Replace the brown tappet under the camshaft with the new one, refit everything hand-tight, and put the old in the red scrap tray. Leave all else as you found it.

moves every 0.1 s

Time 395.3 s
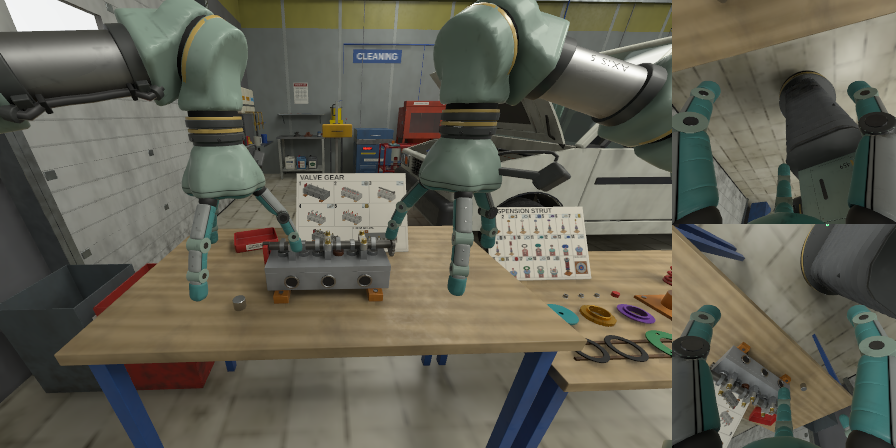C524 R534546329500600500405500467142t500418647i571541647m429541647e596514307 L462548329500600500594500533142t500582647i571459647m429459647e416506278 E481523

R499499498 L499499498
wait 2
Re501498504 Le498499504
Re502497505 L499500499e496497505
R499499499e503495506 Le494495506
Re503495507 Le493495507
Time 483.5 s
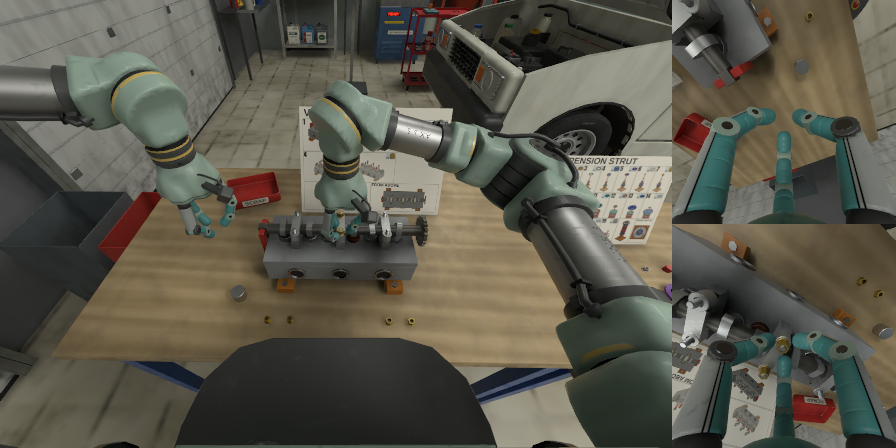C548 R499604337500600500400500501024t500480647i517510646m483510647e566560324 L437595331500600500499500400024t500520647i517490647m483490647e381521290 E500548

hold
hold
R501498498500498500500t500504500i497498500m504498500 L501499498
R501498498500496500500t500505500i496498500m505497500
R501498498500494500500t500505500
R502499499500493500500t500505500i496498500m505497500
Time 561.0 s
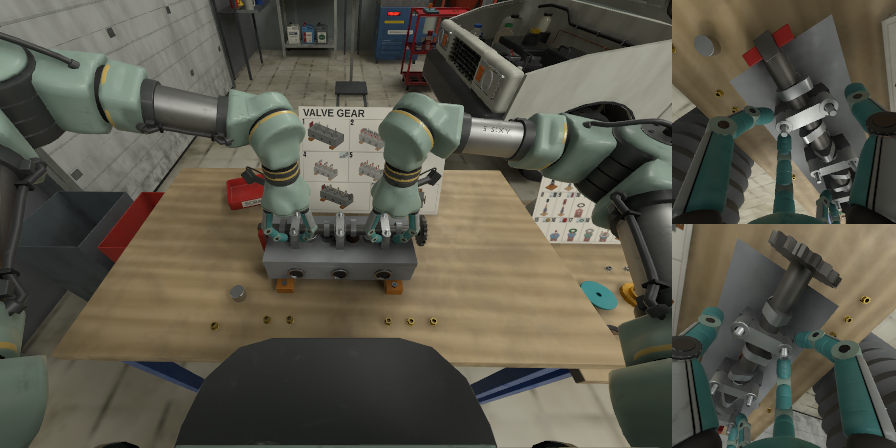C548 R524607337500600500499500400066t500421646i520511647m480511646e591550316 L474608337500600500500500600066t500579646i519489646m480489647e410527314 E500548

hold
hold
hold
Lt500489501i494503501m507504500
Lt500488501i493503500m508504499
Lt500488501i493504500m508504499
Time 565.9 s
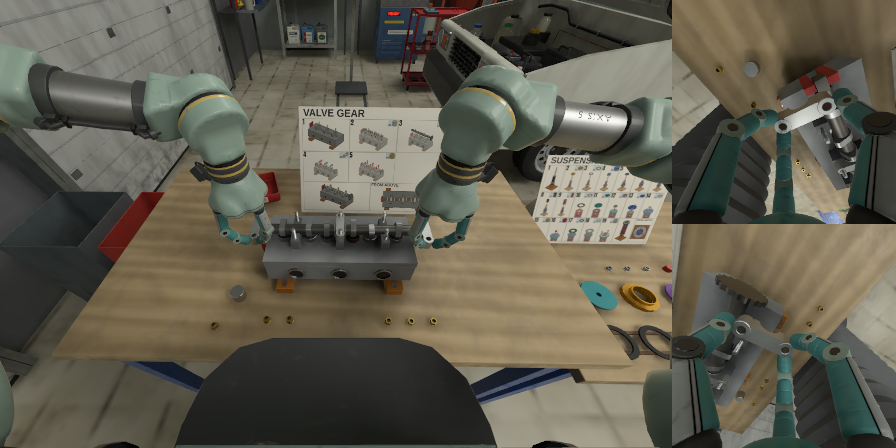C548 R543596322500600501499501400049t500433648i514508648m487508648e610544303 L453600327500600500500500600049t500567648i514492648m487492647e390523301 E500548

R559536452499500499500 L434540466e446526461
R551551459 L438547468
R542562466 L443553471500500501500e455539462
R530569475 L451556475e464547468
R520568483 L461557480e474551475
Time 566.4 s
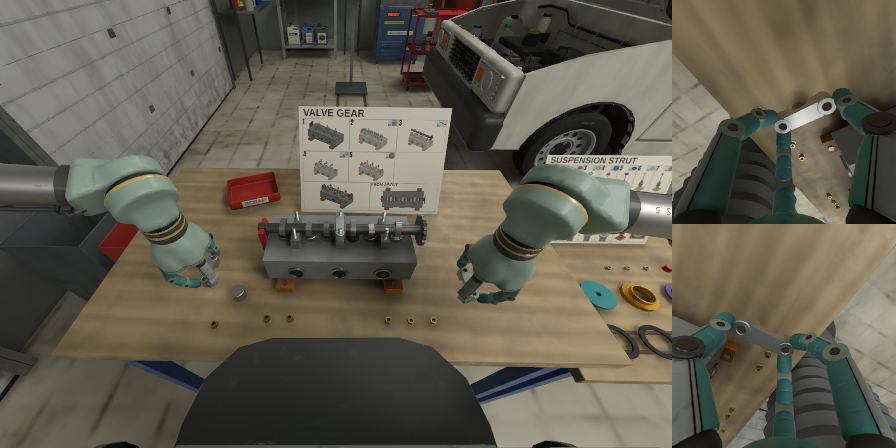C548 R564619306501600500499500400049t500433648i514508648m487508648e629557282 L427621314499600500500500600049t500567648i514492648m487492647e368538284 E500548

R510558490500500499500 L474549487500500501500
R505545495 L486540492
R502530498 L494527497
R501520499 L498519498
R500510499 L500510499
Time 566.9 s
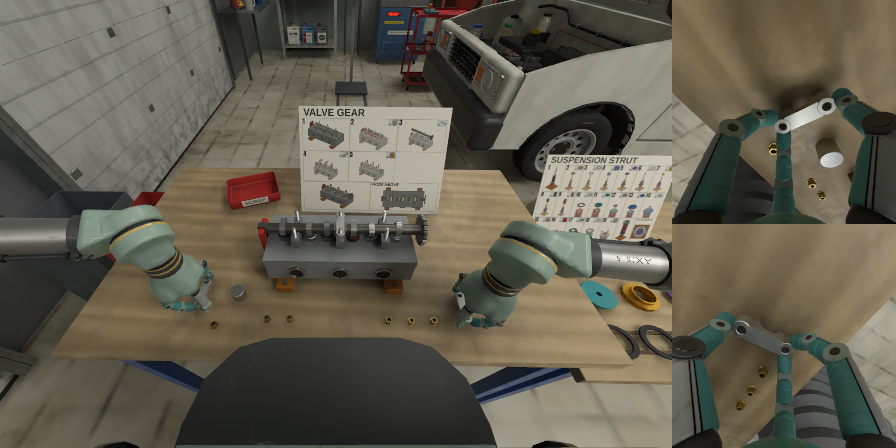C548 R567638303502600499499499400049t500433648i514508648m487508648e631566278 L420638311498600500500500600049t500567648i514492648m487492647e365550280 E500548

hold
hold
R500499499
hold
Lt500509498i506496500m494497500
Lt500511498i506497499m494497499
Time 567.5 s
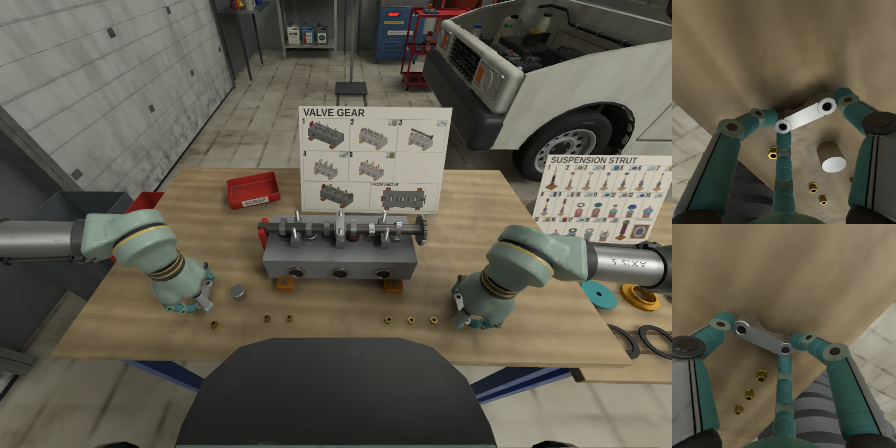C548 R567639303502600500499500400049t500433648i514508648m487508648e630567279 L420639311498600500500500600051t500568648i515491648m487492647e365551280 E500548

Lt500513497i506497499m494497499
Li505497500m495497500
Lt500505499i502499500m498499500
Li500500499
Lt500500501i499501500
Lt500498501
Lt500497501
hold
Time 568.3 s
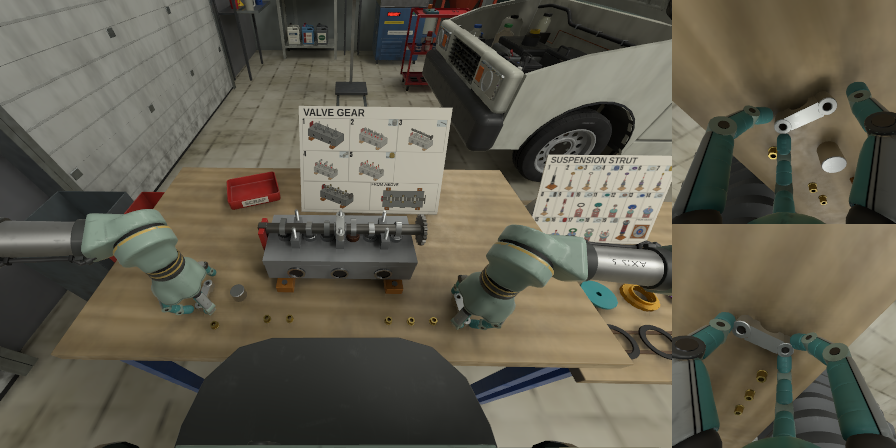C548 R567639303502600500499500400049t500433648i514508648m487508648e630567279 L420639311498600500500500600068t500580646i520489647m480489647e365551280 E500548

hold
Rt500491498i504502500m494503500 Li500500499
Ri507504500m494503499
Rt500489498
Rm495503500
Rt500496500i501501499m498501500
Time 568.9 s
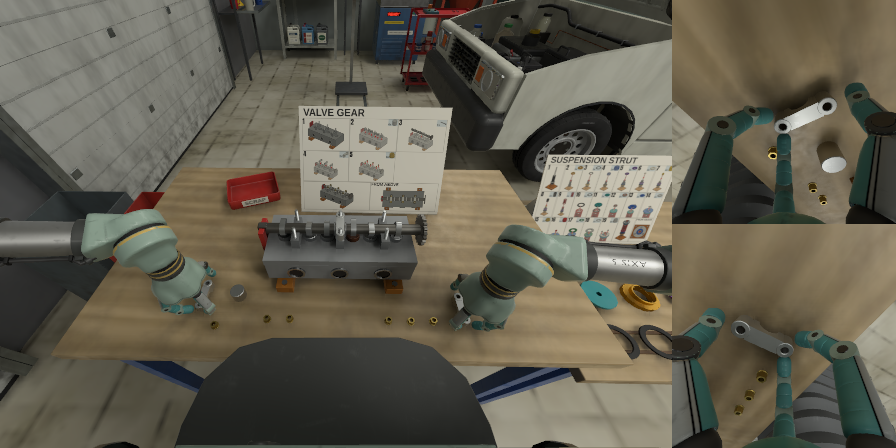C548 R567639303502600500499500400066t500422646i520512648m482511647e630567279 L420639311498600500500500600067t500579646i520489646m480489647e365551280 E500548

Rt500497500i499500499
Rt500499500
hold
Rt500501501
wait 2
Rt500501500
hold
R500498499 L500498499
R500491499 L500491499
R500483499 L500483499
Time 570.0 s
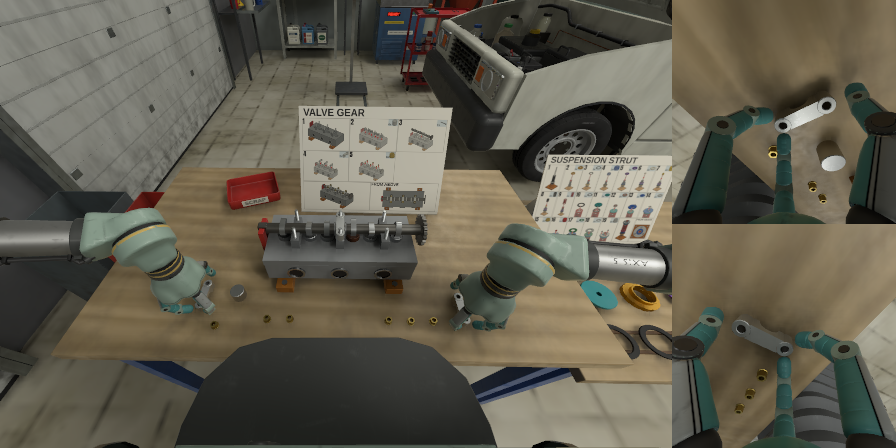C548 R567638303502600500499500400067t500421646i520512647m481511647e630566279 L420638311498600500500500600067t500579646i520489646m480489647e365551280 E500548

R500474500500497500500 L502470499
R500470501500492500500 L505461500
R500468505500478500500e500477504 L515450504
R500470508499463500500 L527444508
R500472512499449500500 L542442513
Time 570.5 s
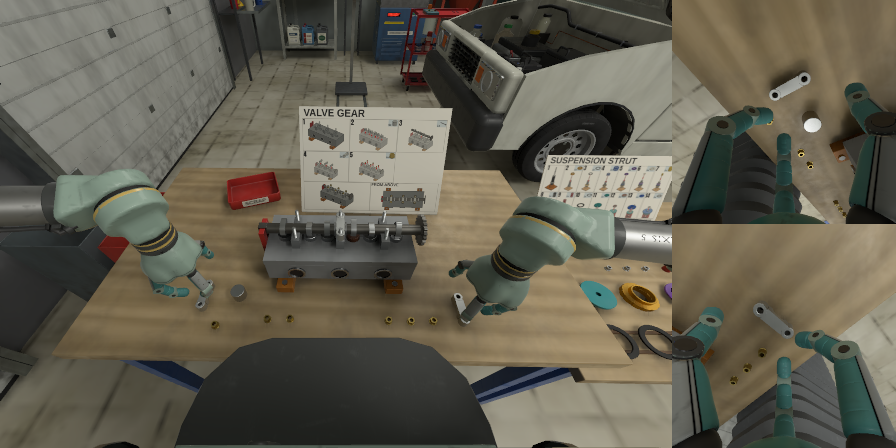C548 R567626305502600500529499404067t500421646i520512647m481511647e631559279 L426619313498600501500499600067t500579646i520489646m480489647e366543281 E500548

R500474515499442501500 L553446516
R500475517499438501500 L561452519e547466546
R500475518499437501500 L566458520e553468546
R500476518499437500500 L569463521500500499500e558472544
R500476519500437500500 L570468521
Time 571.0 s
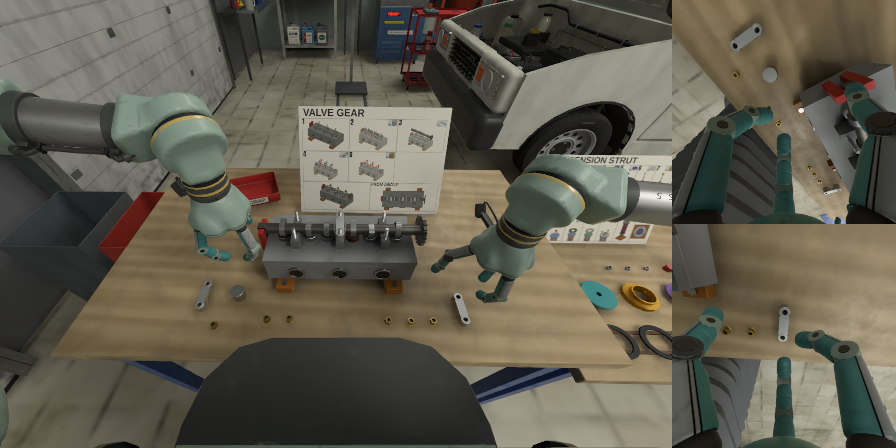C548 R567615313501600500594499465067t500421646i520512647m481511647e629550282 L453600322498600500500500600067t500579646i520489646m480489647e385528299 E500548

R499476519500437500500 L571473522
R499477520500436500500 L573478522500501499500
R499477520500436500500 L574484523
R499477521500436500500 L574491522
R499477520499437500500 L567501520
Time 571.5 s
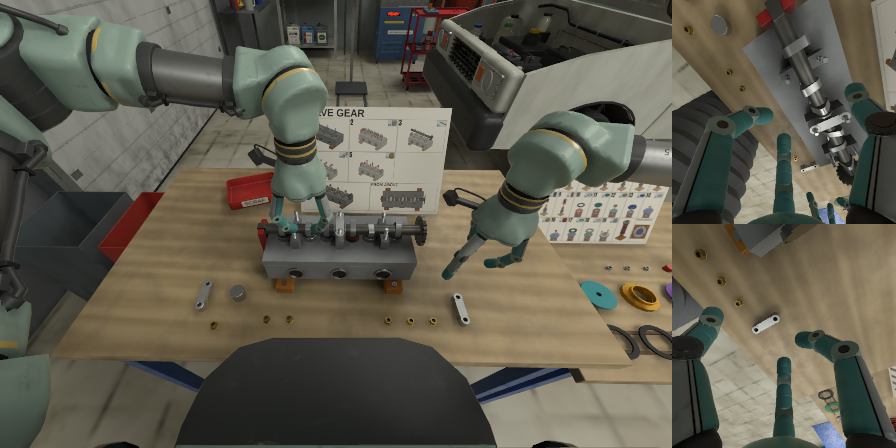C548 R567606322501600501583499556067t500421646i520512647m481511647e626541284 L485593332498600500501500600067t500579646i520489646m480489647e415523314 E500548

R498477520500437500500 L558509517501500498500
R498477520500438500500 L539518512
R497477520500441500500 L522523507
R498478517500452500500 L508525503
R498480514500466500500 L502523501
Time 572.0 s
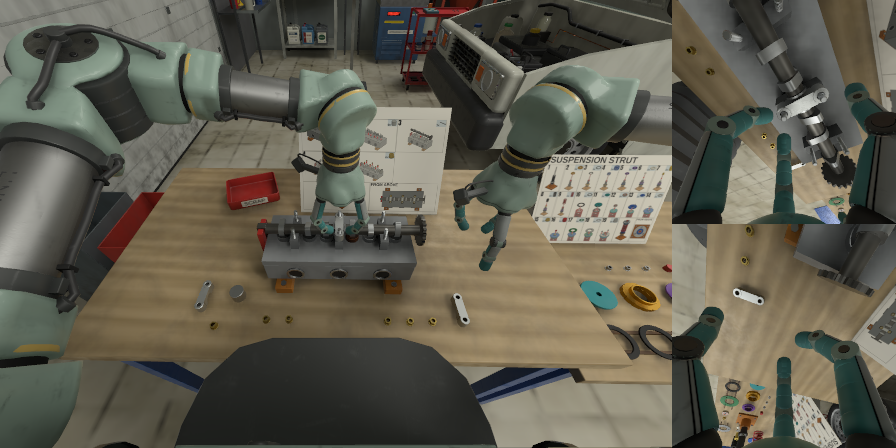C548 R566597331500600500512500599067t500421646i520512647m481511647e621533287 L498602337500600500501500600067t500579646i520489646m480489647e431529320 E500548

R499486508500481500500 L499520499
L499516498
L499511498
R499499499
hold
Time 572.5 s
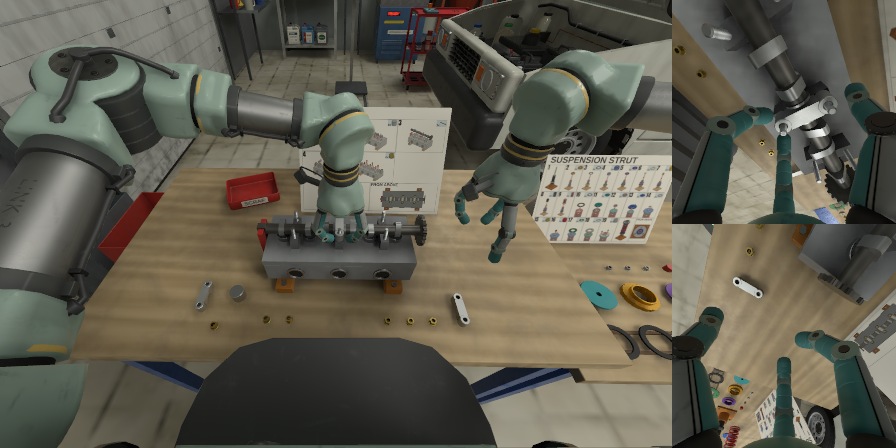C548 R566594333500600500501500600067t500421646i520512647m481511647e620531288 L499608337500600500501500600067t500579646i520489646m480489647e431533321 E500548

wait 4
R498499499 L498498499
hold
hold
L499499499
hold
hold
Lt500489500i494503500m506504500
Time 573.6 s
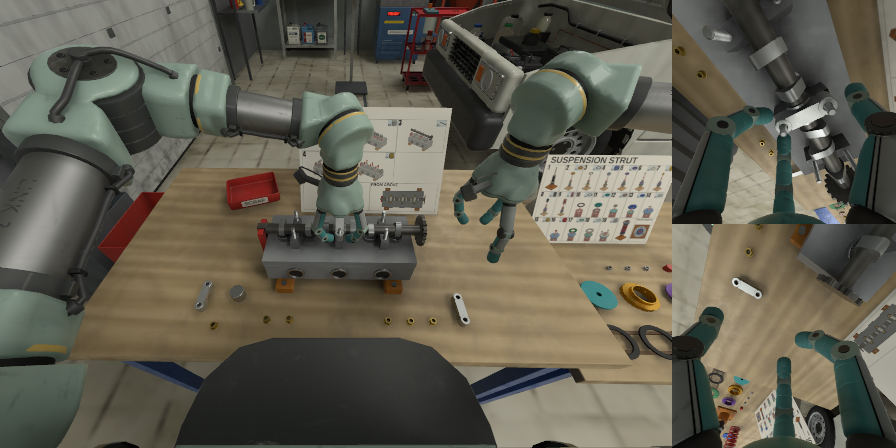C548 R566595333500600500501500600067t500421646i520512647m481511647e620531288 L498608337500600500501500600067t500579646i520489646m480489647e431533321 E500548

hold
Lt500489500i494504500m507504500
Lt500493500i493504499m508504498
Lt500494500i492504498m509505497
Li492504498m509505497
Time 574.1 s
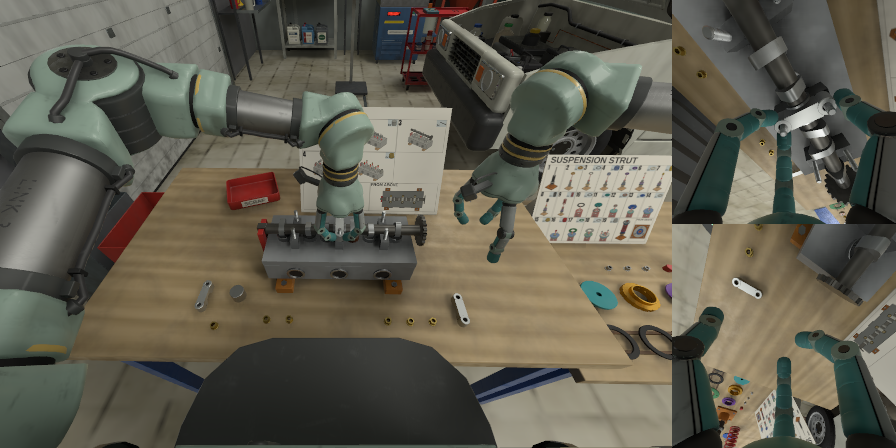C548 R566595333500600500501500600067t500421646i520512647m481511647e620531288 L498607337500600500501500600050t500567646i514492647m487493647e431533321 E500548

Lt500494502i491505498m509505497
Li491505497
Lt500494503
R499498499 Lm509504496
hold
hold
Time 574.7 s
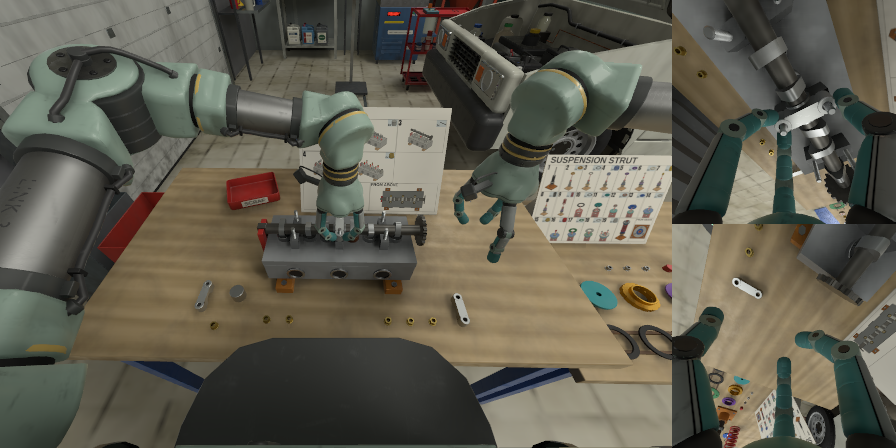C548 R566595333500600500501500600067t500421646i520512647m481511647e620531288 L498607337500600500501500600049t500567648i514492648m487493648e431533321 E500548

L499496499
L499492499
L499486499
L499482498
L499479498
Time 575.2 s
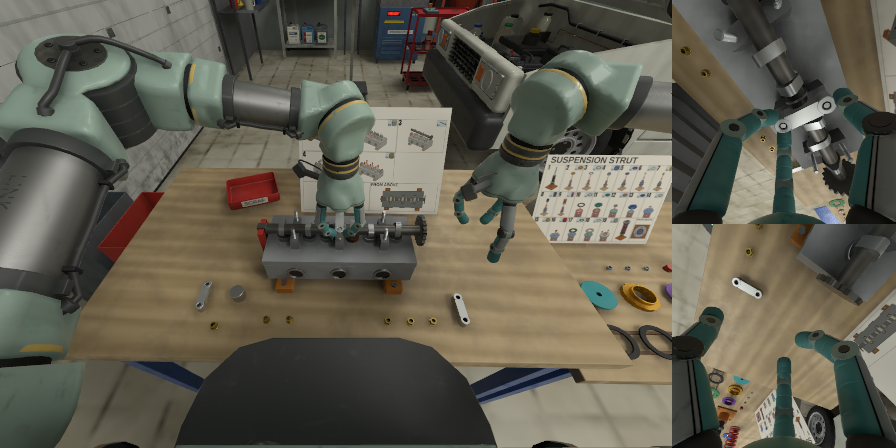C548 R566594333500600500501500600067t500421646i520512647m481511647e620531288 L498603337500600500501500600050t500567648i514492648m487493648e431531320 E500548

L499479498
L499481499
L499485499
L499491499
L499495499
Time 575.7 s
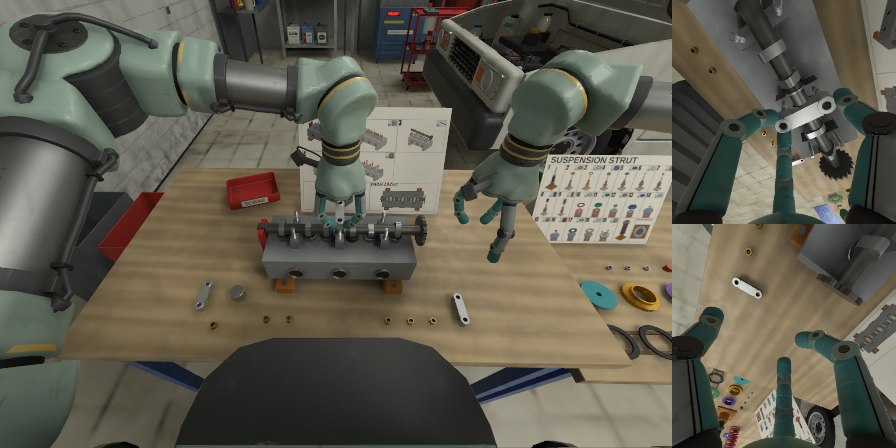C548 R566594333500600500501500600067t500421646i520512647m481511647e620531288 L498597337500600500501500600050t500567648i514492648m487493648e431526319 E500548

hold
hold
Rt500510500i507503499m493504499
Rt500524504i510505501m492504500
Rt500523504i513507503m491505501
Rt500523502i513508503m490506501
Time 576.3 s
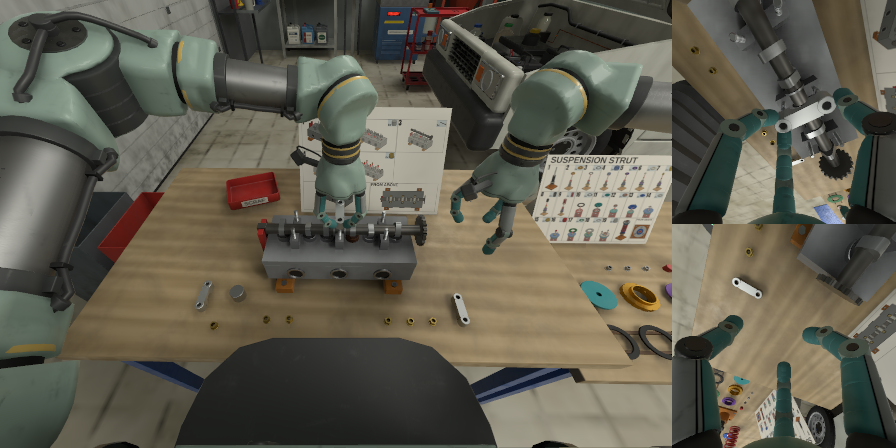C548 R566594333500600500501500600065t500441650i528516648m474515647e620531288 L499597337500600500501500600050t500567648i514492648m487493648e431526319 E500548

Rt500523499i513508502m490506501
Rt500523498i514508501m491505500
Rt500520497i514508500m491505499
Rt500515497i514508499m491505499
Rt500509498i513508498
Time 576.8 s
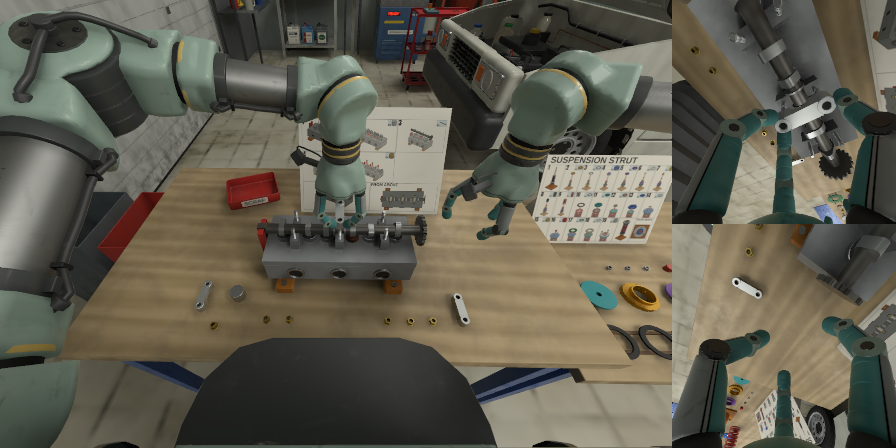C548 R566594333500600500501500600071t500475647i550529650m459524647e620531288 L499597337500600500501500600050t500567648i514492648m487493648e431526319 E500548

Ri512507497
Ri511506497
hold
hold
R491497500500499500500 L498492493t500493497
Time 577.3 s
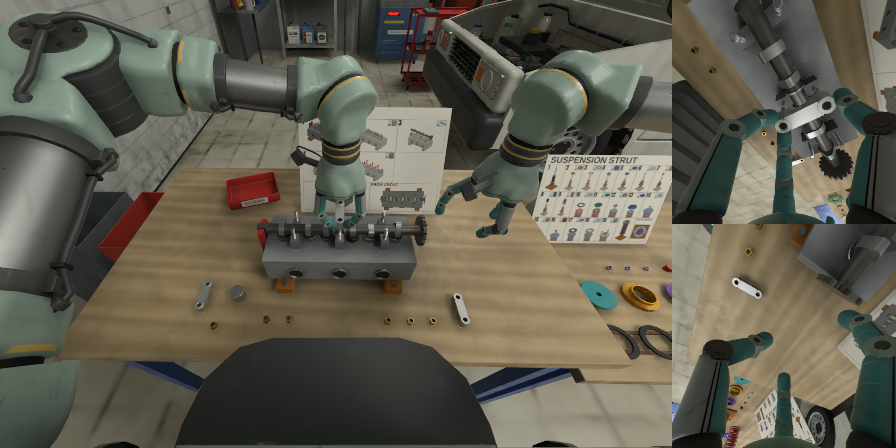C548 R566594333500600500501500600080t500477646i562536647m457525647e620531288 L499597337500600500501500600049t500567648i514492648m487493648e431526319 E500548

R481495501499499500500e486493514 L498487486t500493495
R464492503497497500500 L498483472t500493494
R450490506496497500500 L498486459500500501500t500493497
R434491508496496500500 L498500445t500493502
R424493509496496500500 L498518438t500489507
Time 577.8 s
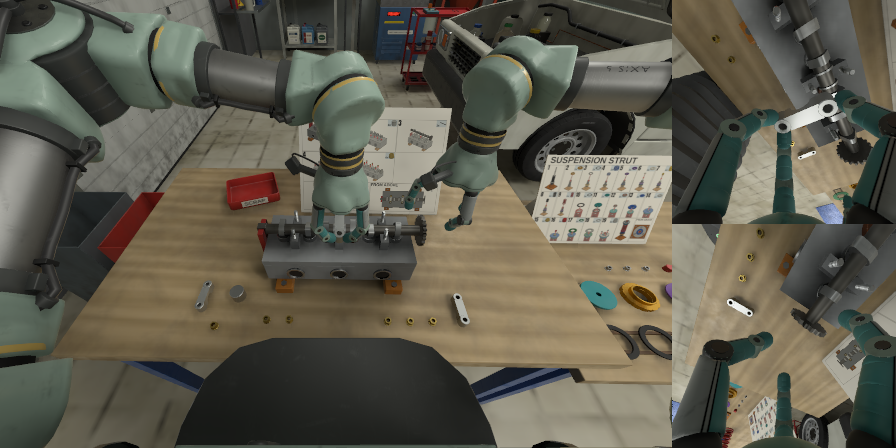C548 R547592335500600496497504600081t500477646i563536647m457525647e609527299 L498593322499600501501499600049t500567643i514492648m487493648e429522317 E500548

R419497509495496500500 L498538438499500501500
R418501510495496501500 L498551443
R419507510495496501500 L498562451499500501500
R423513510496496501500 L499568459
R436520507497496501500 L499568469500500501500
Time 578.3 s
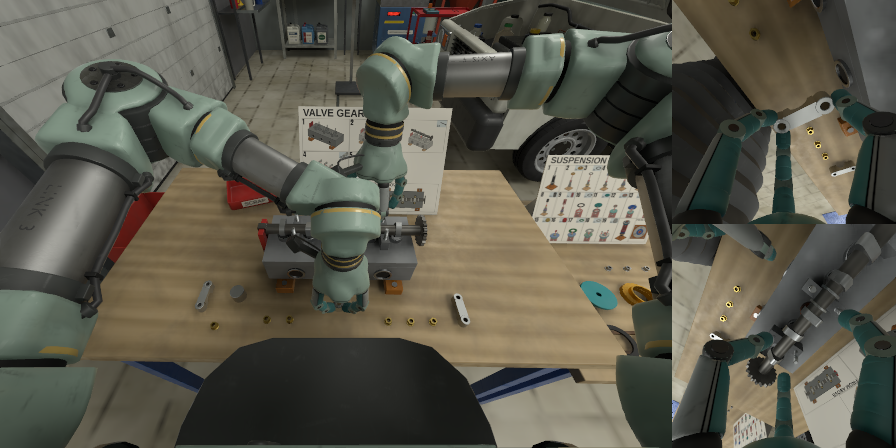C548 R513594340501599488491512599081t500477646i563536647m457525647e579527316 L498618300498600500501500600049t500565648i514491649m487491648e436537322 E500548

R452525505498497501500 L499563478
R473527502 L500551487e513537504
R489527500 L500538493
R498527499 L501526497
R500526499 L500517499
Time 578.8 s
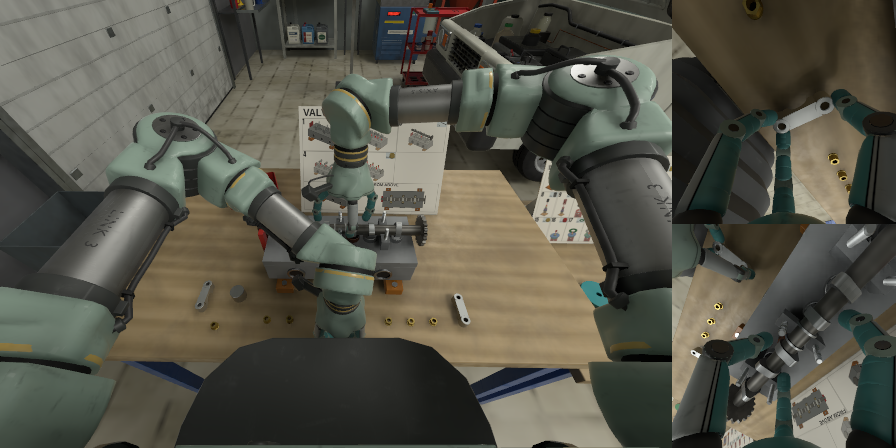C548 R503607341500599486489514598081t500477646i563536647m457525647e567535321 L498638296497600500501500600049t500565648i514491649m487491648e442552324 E500548

R500524499 L500509499
R500520499
R500513498
R500506498i500498500
Ri500499500 L500500499
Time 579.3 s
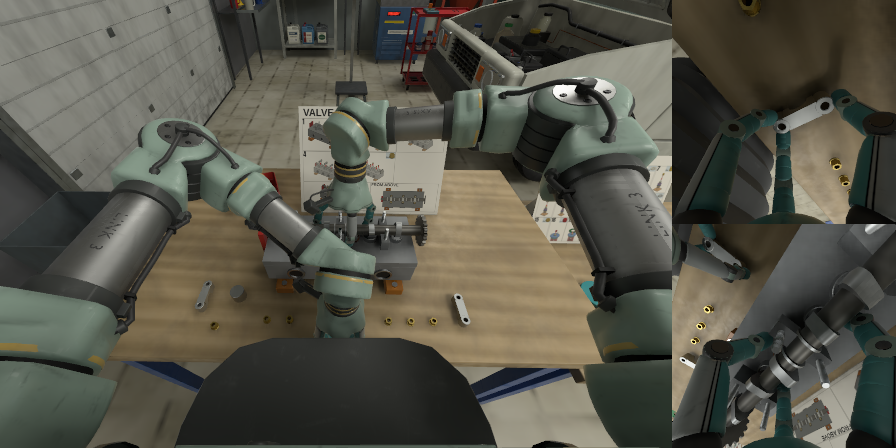C548 R503614341500599486489513598081t500477646i563536646m457525647e567540322 L498639296497600500501500600049t500565648i514491649m487491648e442554324 E500548

hold
hold
Ri499500501
hold
hold
R501499499
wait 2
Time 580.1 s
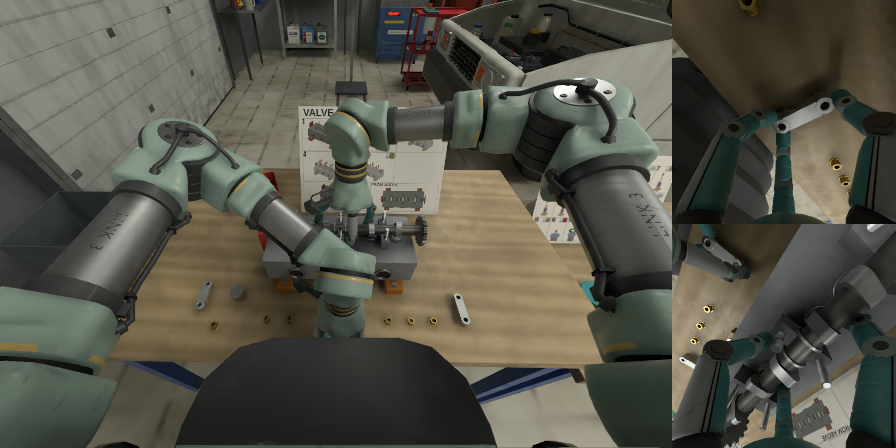C548 R504614341500599486489513598080t500477646i562536647m457525647e567541322 L498639296497600500501500600049t500565648i514491649m487491648e442554324 E500548

Ri500500499
hold
Lt500510499i504498500m494496500
Ri501500500m499501500 Lt500514498i507496500m490494500
Rm498501500 Lt500516497i509495500m488493499
Lt500512497i505497500m493496500
Rm499500500 Lt500505499i501500499m500501499
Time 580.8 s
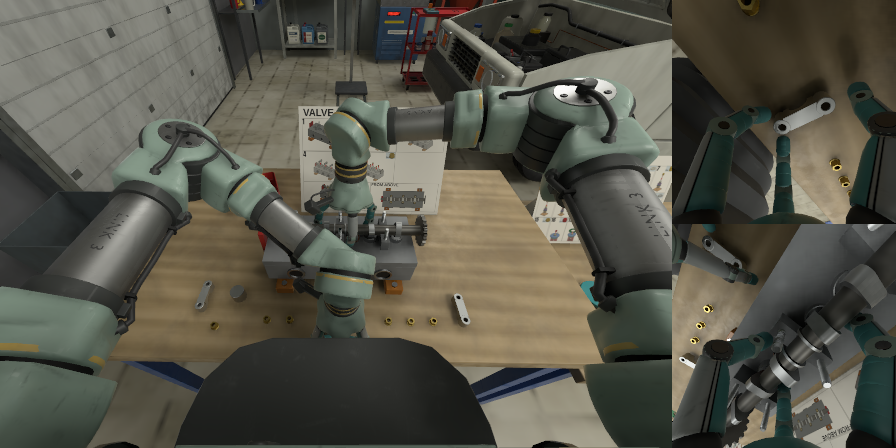C548 R504614341500599486489513598082t500477646i563537647m456526647e567541322 L498640296497600500501500600074t500583645i521487649m476485648e442555324 E500548

Rm500499500 Lt500498501i498502499m503503500
Lt500494502i498502499
Li499501499m502502500
Rm501500500 Lt500497501m501501499
Lt500498500
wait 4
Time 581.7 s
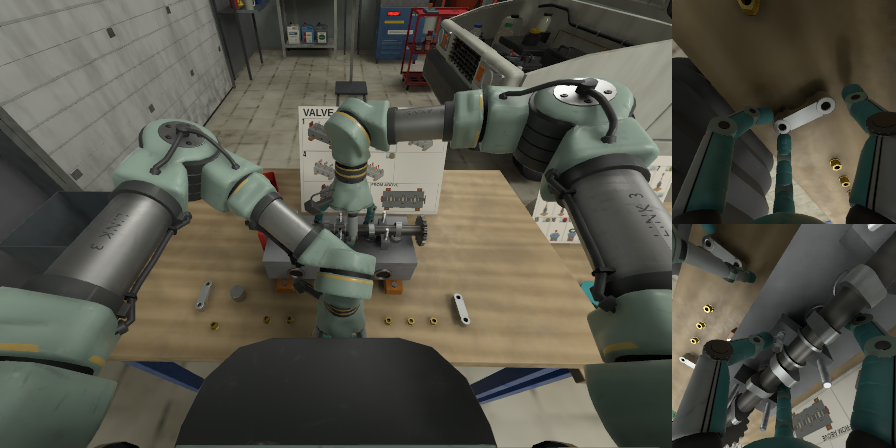C548 R504614341500599486489513598082t500477646i563537647m456526647e567541322 L498640296497600500501500600065t500576646i519489647m480489646e442554324 E500548

hold
L500499499
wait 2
Rt500521497i492495500m513492500 L500499499
Rt500523494
Rt500523493i492496500
Rt500519491i492494500m506496500
Rt500524485i490491500m507494499
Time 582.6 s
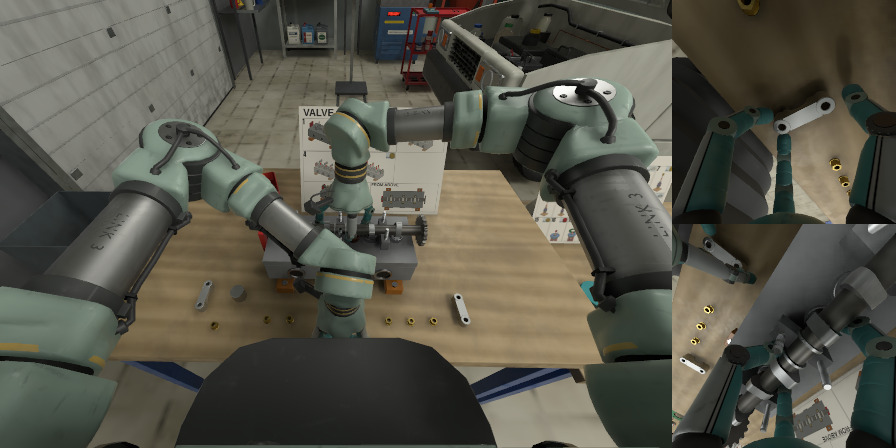C548 R503614341500599486489514598058t500495644i557535646m466521647e567541322 L498640296497600500501500600065t500576646i519489647m480489646e443555324 E500548

Rt500527482i488488500m509491498
Ri487484501m511487497
Rt500524483i486480501m511484495
Ri487476502m512480494
hold
